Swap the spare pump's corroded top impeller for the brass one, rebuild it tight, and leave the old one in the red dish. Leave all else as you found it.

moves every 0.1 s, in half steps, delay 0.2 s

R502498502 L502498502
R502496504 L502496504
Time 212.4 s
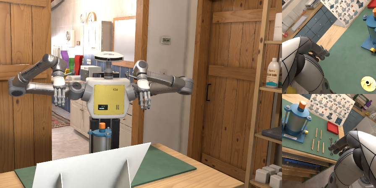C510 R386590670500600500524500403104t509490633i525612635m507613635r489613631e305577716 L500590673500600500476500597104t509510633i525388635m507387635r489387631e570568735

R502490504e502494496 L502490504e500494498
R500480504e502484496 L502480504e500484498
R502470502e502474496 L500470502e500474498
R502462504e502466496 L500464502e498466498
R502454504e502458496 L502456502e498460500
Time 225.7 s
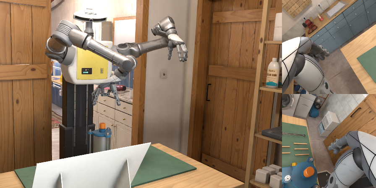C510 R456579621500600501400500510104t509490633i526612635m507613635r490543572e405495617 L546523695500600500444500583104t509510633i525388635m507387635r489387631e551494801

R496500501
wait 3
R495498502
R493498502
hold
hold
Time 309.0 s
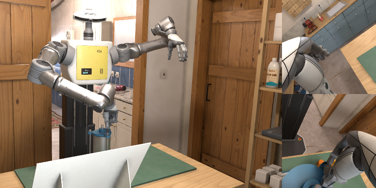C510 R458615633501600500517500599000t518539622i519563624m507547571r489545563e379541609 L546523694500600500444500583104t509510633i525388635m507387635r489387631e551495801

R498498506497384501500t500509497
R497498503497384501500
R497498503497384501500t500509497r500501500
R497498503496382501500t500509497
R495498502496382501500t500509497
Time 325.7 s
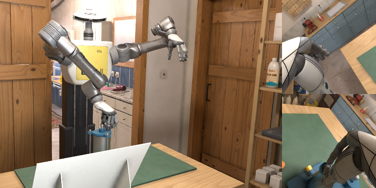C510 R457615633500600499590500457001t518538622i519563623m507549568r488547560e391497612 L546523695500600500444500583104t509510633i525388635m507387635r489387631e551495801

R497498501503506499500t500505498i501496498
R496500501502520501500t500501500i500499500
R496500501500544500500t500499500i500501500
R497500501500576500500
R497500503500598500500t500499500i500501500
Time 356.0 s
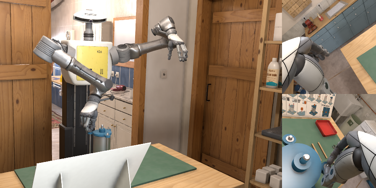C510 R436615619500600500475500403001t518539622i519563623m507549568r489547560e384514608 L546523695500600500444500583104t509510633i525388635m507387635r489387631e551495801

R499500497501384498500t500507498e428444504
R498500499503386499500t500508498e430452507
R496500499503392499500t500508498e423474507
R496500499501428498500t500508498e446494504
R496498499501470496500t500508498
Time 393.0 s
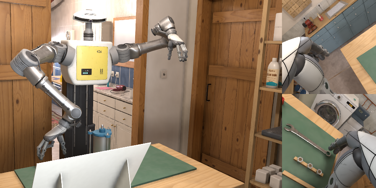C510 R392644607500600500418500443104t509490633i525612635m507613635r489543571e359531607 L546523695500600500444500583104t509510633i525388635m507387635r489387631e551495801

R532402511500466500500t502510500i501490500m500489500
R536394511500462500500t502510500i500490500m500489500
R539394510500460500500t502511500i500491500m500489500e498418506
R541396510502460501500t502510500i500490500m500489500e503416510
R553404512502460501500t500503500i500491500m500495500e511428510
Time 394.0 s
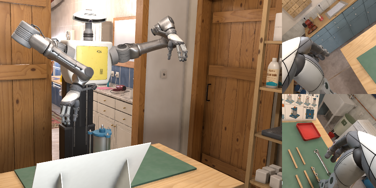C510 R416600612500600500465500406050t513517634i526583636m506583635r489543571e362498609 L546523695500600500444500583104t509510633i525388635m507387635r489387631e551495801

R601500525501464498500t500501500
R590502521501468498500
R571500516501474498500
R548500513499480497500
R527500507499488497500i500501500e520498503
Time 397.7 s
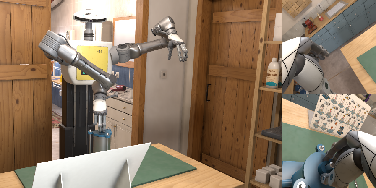C510 R451612619500600500507500400022t515530634i526569636m506567635r489543570e391508610 L546523695500600500444500583104t509510633i525388635m507387635r489387631e550495801

Rt503527490i497483494m499489495r500500497
Rt503529490r500500497
Rt503529490i497482494r500501497
Rt503530489m500488495r500501497
R497496501t503530489r500501497
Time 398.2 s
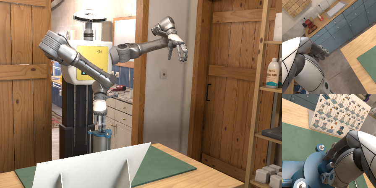C510 R451612619500600500507500400021t515530634i526569636m506566635r489543565e391508610 L546523695500600500444500583104t509510633i525388635m507387635r489387631e550495801

R497494501t503530489r500501498
R497490501t503530489r500501498
R497482501t503530489r500501499
R497474501t503530489i497481493r500502499
R497464501t503530489
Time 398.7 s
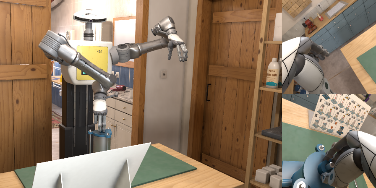C510 R451612619500600500507500400021t515531634i526569636m507566635r489545561e391508610 L547523695500600500444500583104t509510633i525388635m507387635r489387631e550495801

R497452501t503530489
R497444501t503530489
R497442501t503530489
R503444497t503530489
R514448490500498500500t503530489
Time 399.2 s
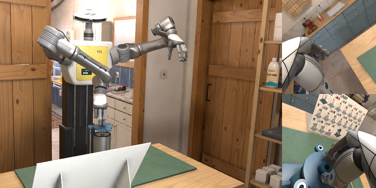C510 R451605619500600500507500400021t515530634i527569636m507566635r489547560e388502610 L546523695500600500444500583104t509510633i525388635m507387635r489387631e550495801

R538460477500496500500t503530489e510478508
R565480461502492501500t503530489e527498507
R588494449501490498500t503530489e543512509
R596498445501490498500t503530489
R596504445499490497500t503530489
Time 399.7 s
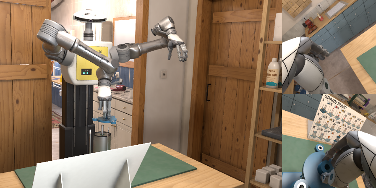C510 R459593615499600500511500401021t515530634i527569636m507566635r489547560e389496612 L546523695500600500444500583104t509510633i525388635m507387635r489387631e550495801

R591514445499490497500t503530489
R583534451499490497500t503530489
R570560459499490497500t503530489
R551584469497488497500t503530489
R533600478497488497500t503530489
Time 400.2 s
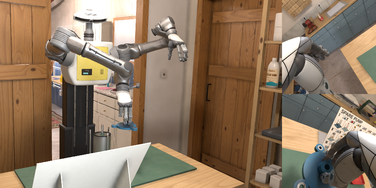C510 R484598600499600501519501402021t515530634i527569636m507566635r489547560e403504615 L547523695500600500444500583104t509510633i525388635m507387635r489387631e550495801

R522608486497490497500t503530489
R516610491499490497500t503530489
R513602494499490497500t503530488
R511592493499490497500t503530488
R508572494t503530489
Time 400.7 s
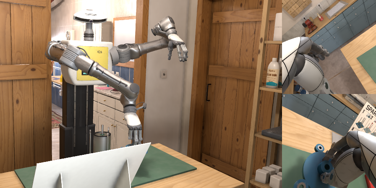C510 R494625594499600501528501404021t515530634i527569636m507566635r489547560e414525618 L547523694500600500444500583104t509510633i525388635m507387635r489387631e550495801

R505550498499496497500t503530489
R500526500t503530489
R497508501499498497500t503530489
Rt503530489
Rt503530489
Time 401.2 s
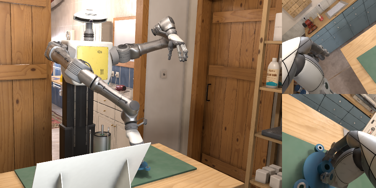C510 R497642593499600501533501406021t515531634i527569636m507566635r489547560e418540623 L547523695500600500444500583104t509510633i525388635m507387635r489387631e550495801

Rt503530489
Rt503530489
Rt503530489
R495492502t503530489
Rt503530489
Rt503530489
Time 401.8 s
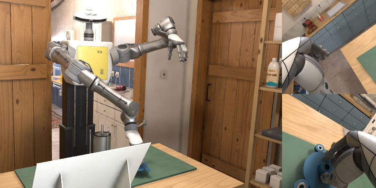C510 R497643593500600500534500406021t515531634i527569636m507566635r489547560e418540623 L547523695500600500444500583104t509510633i525388635m507387635r489387631e550495801

Rt503530489
Rt503530489
R497496503t503530489
R495512502t503530489
R496530501t503530489
R496532501t503530489
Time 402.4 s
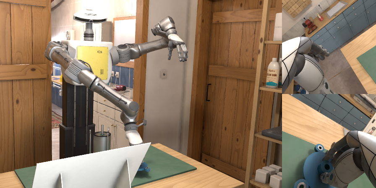C510 R497643593500600500534500406021t515531634i527569636m507566635r489547560e418540623 L547523695500600500444500583104t509510633i525388635m507387635r489387631e550495801

R496520501t503530489
R496512501t503530489
R497508503t503530489
R497502503t503530489
Rt503530489
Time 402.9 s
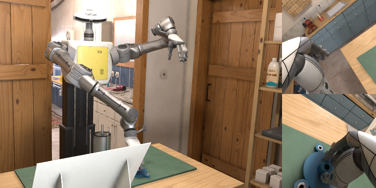C510 R497651592500600500534500406021t515531634i527569636m507566635r489547560e419546626 L547523694500600500444500583104t509510633i525388635m507387635r489387631e550495801

Rt503530489
Rt503530489
R496498501t502523493i497486495m500491496
Rt501508498i499495499m500497499
R496498501500498500500t500500499i500501500m500501500
Rt500499500
Ri500501500m500501500
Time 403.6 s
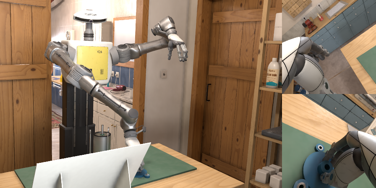C510 R497652593500600500534500406021t515530634i527569636m507566635r489547560e419547626 L547523695500600500444500583104t509510633i525388635m507387635r489387631e550495801

Ri500501500m500501500
R497494503t500498500i500503500m500503500
R497476503t499495499i499507499m500508500r500499503
R495452502t499492499i499508499m500510500r500497506
R490428505500502500500t499491500i499510499m500512500r500497507
R487410508500506500500t498491500i499510500m500511500r500498507
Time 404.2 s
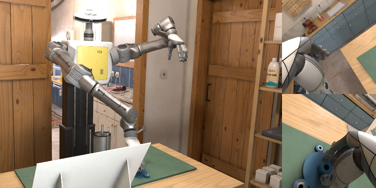C510 R497650593500600500535500406030t515526634i527573636m507571635r489547561e419546625 L547523695500600500444500583104t509510633i525388635m507387635r489387631e551495801

R481398510500510500500t498490500i500510500m500511500r500499505
R479392512502510501500t498490500i500510500m500511500
R479392512501510503500t498489500i500510500m500511500r500500502
R478392514501512503500t498489500i500511500m500511500
R472396518501512503500t498489500i500511500m500511500
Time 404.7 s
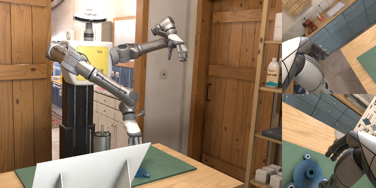C510 R494628594501600499529499404061t512512634i526589635m507588635r489543570e413527618 L546523695500600500444500583104t509510633i525388635m507387635r489387631e550495801

R462400523502510501500t498489500i500511500m500511500
R444416531502510501500t498489499i500511500m500512500
R426434542501512503500t499492499i500509500m500510500
R412460550501512503500i500505499
R407480554501512503500
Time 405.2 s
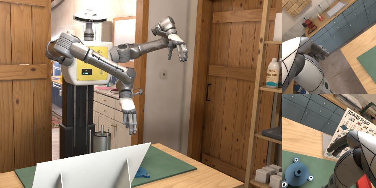C510 R486602599501600499520499402096t509494634i526607636m507606635r489543571e404508615 L547523695500600500444500583104t509510633i525388635m507387635r489387631e551495801

R404494555501510503500m500501500
R405498553501510503500i500504499
R410500551501510503500
R420502546501510503500
R444514533501508503500e491502497
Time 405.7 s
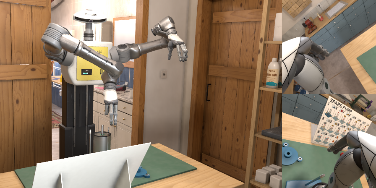C510 R463597613501600499510499401104t509490633i526608636m507612635r489543571e392499612 L546523695500600500444500583104t509510633i525388635m507387635r489387631e551495801

R465524520501506503500
R484520509
hold
hold
hold
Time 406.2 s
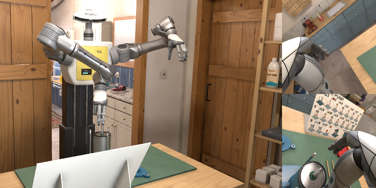C510 R451600620500600500504500400104t509490633i526612635m507612635r489543571e389500611 L546523695500600500444500583104t509510633i525388635m507387635r489387631e551495801

R497516501
R497536501
R497552501
R498556499
R498556499
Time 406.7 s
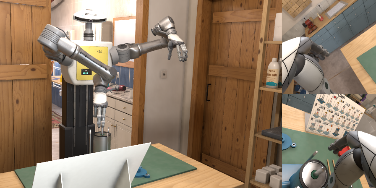C510 R451604620500600500504500400104t509490633i526612635m507612635r489543571e390502611 L546523695500600500444500583104t509510633i525388635m507387635r489387631e551495801

R497550501
R495536502
R497524503501500498500
R497516501
R498512499
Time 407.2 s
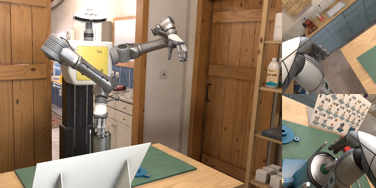C510 R451617620500600500504500400104t509490633i526612635m507612635r489543571e393512610 L547523695500600500444500583104t509510633i525388635m507387635r489387631e551495801

hold
hold
hold
hold
Rt501505501i500497501m500497500
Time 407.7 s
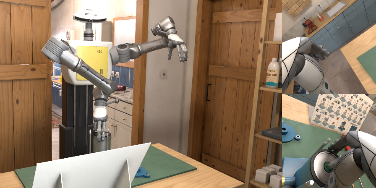C510 R451620620500600500504500400104t509490633i526612635m507612635r489543571e394515610 L547523695500600500444500583104t509510633i525388635m507387635r489387631e551495801

R496500501t501507501i500495501m500495500
hold
Rt501504500m500495500
Rt501503500i500497499m500495500
Rt501503500m500495500
Rt501504500i500497500m500495500
Rt501504500i500495500m500495500
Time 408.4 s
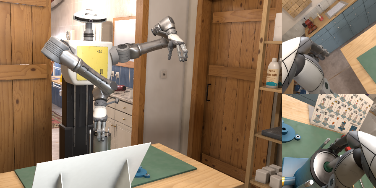C510 R451621620500600500504500400091t510498634i526606636m507605635r489543571e394515610 L547523695500600500444500583104t509510633i525388635m507387635r489387631e551495801

Rt500501500i500495500m500495500
Rt500499500m500500499
Rt500505500i500499500m500498500
Rt501515501i500496501m500495500r500500498
Rt501523500i499492501m500490500r500500497
Rt501524500i499490501m500489499r500500497
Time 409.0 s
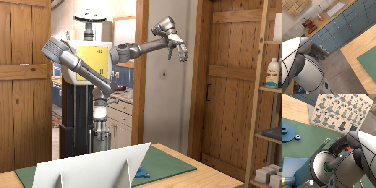C510 R451621620500600500504500400084t510501634i526601635m507601635r489543571e394515610 L547523695500600500444500583104t509510633i525388635m507387635r489387631e551495801

Rt501523499i499489500m500488499r500500497
Rt501523499r500500497
Rt501523499r500500497
Rt501523499i499489501r500500497
Rt501523499r500501497
R497496501t501523499r500501497
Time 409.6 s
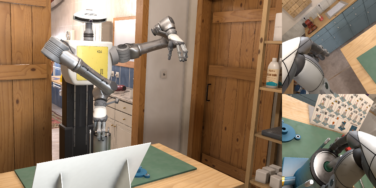C510 R451621620500600500504500400081t511503634i526600635m507600635r489543566e394515610 L547523695500600500444500583104t509510633i525388635m507387635r489387631e551495801

Rt501523500r500501497
R497492501t500523500r500501498
R496488501t500523500r500501498
R496482501t500523500r500502499
R497476501t500523499
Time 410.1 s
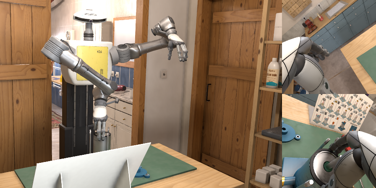C510 R451620620500600500504500400081t511503634i526600635m507600635r489545561e394515610 L547523695500600500444500583104t509510633i525388635m507387635r489387631e551495801

R497466501t500523499
R497456501t500523499
R497448501t500523499
R498444499t500523499
R496442501t500523499
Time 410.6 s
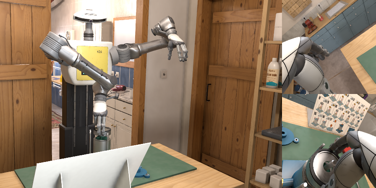C510 R451613620500600500504500400081t511503634i526600635m507600635r489547560e392510610 L547523695500600500444500583104t509510633i525388635m507387635r489387631e550495801

R497440501t500523499
R501442503t500523499
R513448507500498500500t500523499
R533464516500496500500t500522499e528478512
R563482526500492500500t500522499
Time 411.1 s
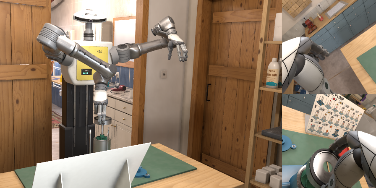C510 R452598620500600500504500400081t511503634i526600635m507600635r489547560e388500611 L546523695500600500444500583104t509510633i525388635m507387635r489387631e550495801

R585496536500490500500t500522500
R596500540500488500500t500523500
R594510540500488500500t500523500
R587526537501488498500t500523499
R570552531499488497500t500523499
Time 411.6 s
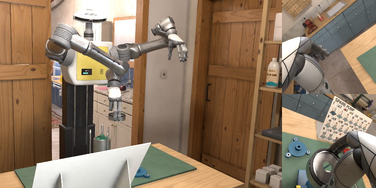C510 R471596628499600500512500401081t511503634i526600636m507600635r489547560e403499615 L547523695500600500444500583104t509510633i525388635m507387635r489387631e551495801

R550576522499488497500t500523499
R525594513499488497500t500522499
R509602505501488498500t500522499
R497602501501488498500t500523499
R494604500499488497500t500523500
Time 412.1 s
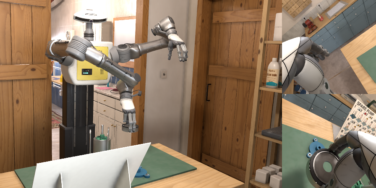C510 R486614634499600500523500403081t511503634i526600636m507600635r489547560e419512621 L547523695500600500444500583104t509510633i525388635m507387635r489387631e551495801

R495596502499488497500t500523500
R495584502499490497500t500523500
R494564500499492497500t500523499
R494546500t500523499
R494526498501498498500t500523499
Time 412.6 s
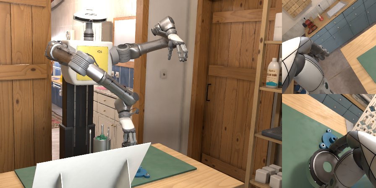C510 R486640634500600500532500405081t511503634i526600636m507600635r489547560e422530624 L547523695500600500444500583104t509510633i525388635m507387635r489387631e551495801

Rt500522499
Rt499522499
Rt499522499
Rt499523500
R497506503t499523500
R497524503t499523500
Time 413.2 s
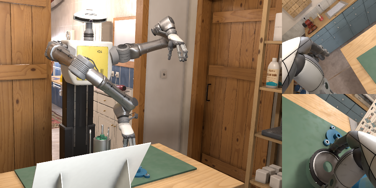C510 R486645634500600501534500406081t511503634i526600636m507600635r489547560e422535625 L546523695500600500444500583104t509510633i525388635m507387635r489387631e551495801

R495534502t499523499
R496528501498500499500t499523499
R496518501t499522499
R497512501t499522499
R497508503t499522499
